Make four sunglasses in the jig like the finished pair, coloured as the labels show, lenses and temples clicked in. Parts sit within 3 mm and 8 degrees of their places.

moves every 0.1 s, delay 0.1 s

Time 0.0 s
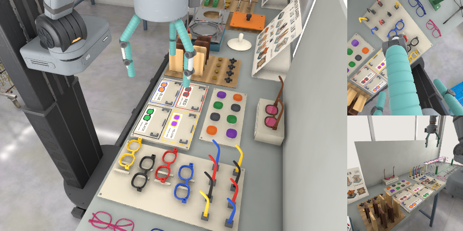C546 R494588369500600501472501404128e445521401

hold
R500498500
R501495500500499500460
R503502500500497500460
R505516500500494500460
R508531499500491500460
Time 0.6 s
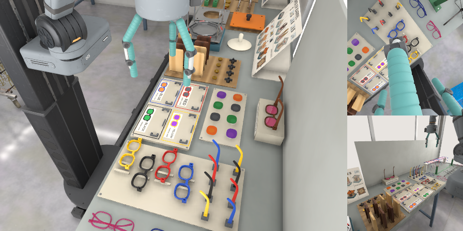C546 R495588369500600501475501403118e445521400

R510542498500488500460
R512548498500486500462
R512550499500485499500
R512551500499485499500
R512551499499485499500
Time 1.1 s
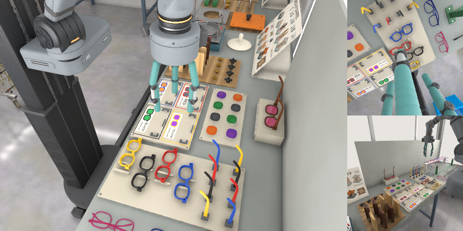C546 R500613368499600501500501400073e451524397

R513550499500485499500
R512549499500485499500
R510543499499487499500
R509536499499490499500
R506525499500493499500
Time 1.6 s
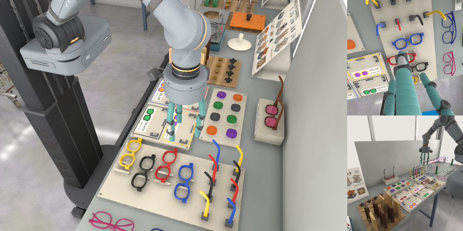C546 R506639368499600500525500403067e461533392

R504515499500495499500
R502508499
R501503500499499500500
hold
R500499501
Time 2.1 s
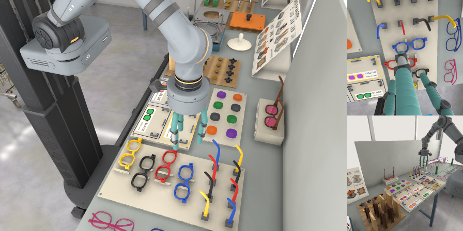C546 R508645368500600500531500405067e465537390

hold
R500502500
R500507500e498509498
R500513500e497516498
R499519499e499519499
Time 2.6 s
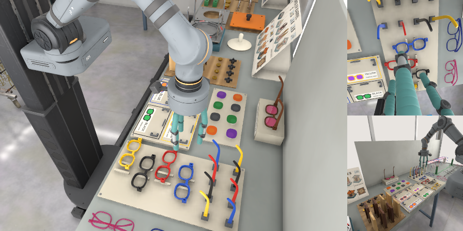C546 R508647368500600499531500405067e465539390

R500523499e502520499
R501522501e501520500
R500519500e500519500
R499518500e500519500
R500519500e500519500
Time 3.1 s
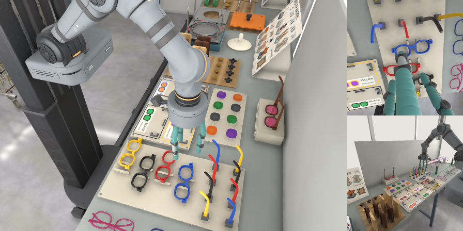C546 R508659368500600499531500405067e465549390

R500519500e500519500
R500519500e500519500
R500519500e500519500
R500519500e500519499
R500516500e500516500
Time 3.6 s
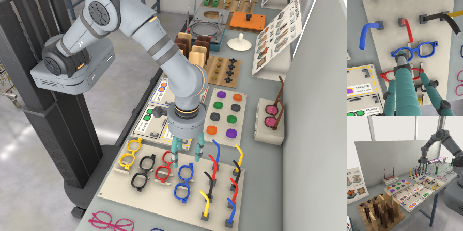C546 R508669368500600499531500405067e465560390

R500517500e500517500
R501516500e500517500
R500516500e500516500
R500515500e500515500
R500514500e499515500
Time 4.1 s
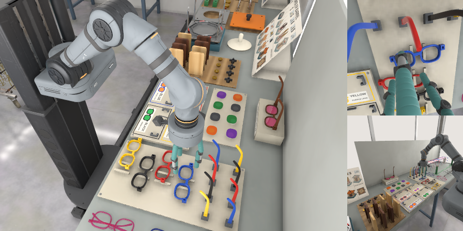C546 R508678368500600499531500405067e465569390

R500509500e498513501
Re498507502
hold
hold
hold
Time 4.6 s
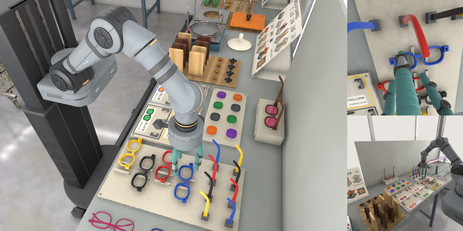C546 R508681368500600499531500405067e465574390

hold
R502507497501500500500
R504514496
R504516497
R502513499
R500508500
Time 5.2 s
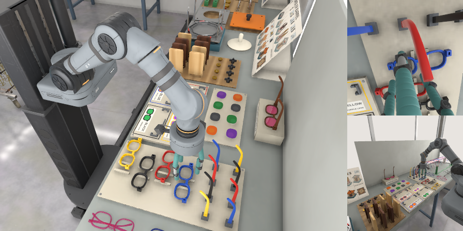C546 R509686367500600501531501405067e467578388

R500505500
hold
R500501500
R500500500500500500484
hold
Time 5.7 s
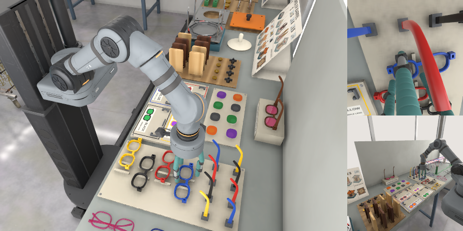C546 R509689367500600500531500405067e468579388

hold
hold
hold
hold
R500499500500500500496
R500492501
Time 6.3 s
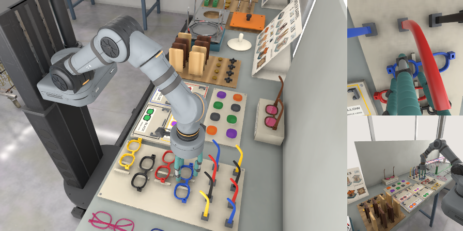C546 R509689366500600500531500405055e468579388

R499485505
R498481517500501500500
R497480531
R496488544
R496498552501501500500
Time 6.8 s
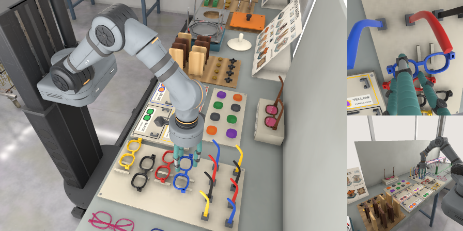C546 R508681374500600500530500405055e465572394

R496503554
R495503553501501501500
R495502553
R495502553501501500500
R495502554
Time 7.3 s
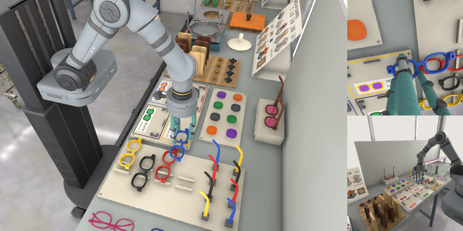C546 R506681402500600500529500404055e464566409

R495502554501501500500
R495502554
R495503553500501501500
R495503553
R495502554501501500500
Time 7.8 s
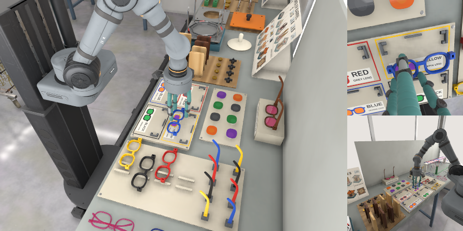C546 R503682432500600500527500404055e465563426

R494502554
R495502554501501500500
R495502554501501500500e502505530
R495502553501501500500
R495502547501501500500
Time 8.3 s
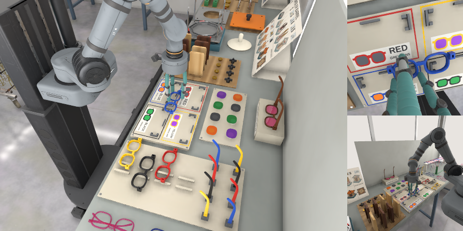C546 R500684461500600500525500403055e467564443

R496502540
R498501529
R499501518
R499500509501501500500
R499500504
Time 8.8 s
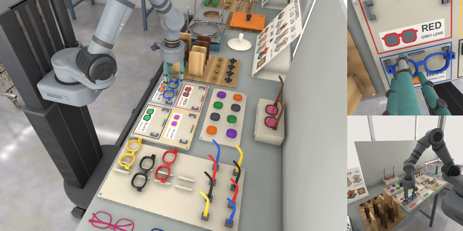C546 R498684481500600500524500403055e468566455

R500500501
hold
hold
R500504498
R500509496
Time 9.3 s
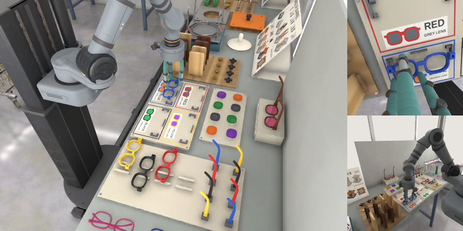C546 R498685482500600501523501403055e468566456

R500510497500499500500
R500509499
R500506500
R500503500
hold
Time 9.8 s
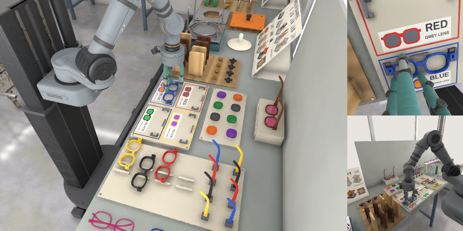C546 R498689481500600500524500403055e470568457

hold
hold
R500500500500500500510
R500500500500500500508
hold
hold
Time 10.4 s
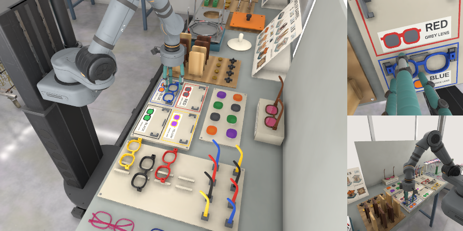C546 R497689481500600501524501403062e470568457

R500499500
R500492500
R500484498499500500504
R499480488
R498480475
